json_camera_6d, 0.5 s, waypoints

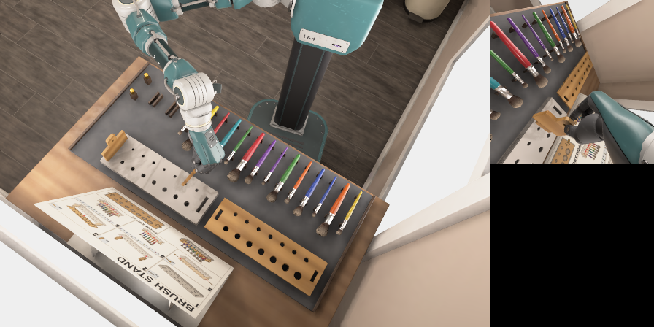R -122 9 998, -48 56 68, 76 65 1, 0, tips 15 38 125, 16 57 126, 6 44 66, -10 41 59, -21 41 53. Base. Camera 1083, 6 -38 -92
{"arm": {"position": [-0.122, 0.009, 0.998], "rotation": [0.432, -0.519, 0.738, 0.763, 0.646, 0.008], "gripper": 0.000, "thumb": [0.015, 0.038, 0.125], "index": [0.016, 0.057, 0.126], "middle": [0.006, 0.044, 0.066], "ring": [-0.010, 0.041, 0.059], "little": [-0.021, 0.041, 0.053]}, "base": [0.000, 0.000, 0.000]}

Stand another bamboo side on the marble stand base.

{"arm": {"position": [-0.090, 0.084, 0.986], "rotation": [0.389, -0.515, 0.764, 0.730, 0.678, 0.085], "gripper": 0.000, "thumb": [0.016, 0.047, 0.122], "index": [0.017, 0.048, 0.123], "middle": [0.006, 0.044, 0.066], "ring": [-0.010, 0.041, 0.059], "little": [-0.021, 0.041, 0.053]}, "base": [0.000, 0.000, 0.000]}
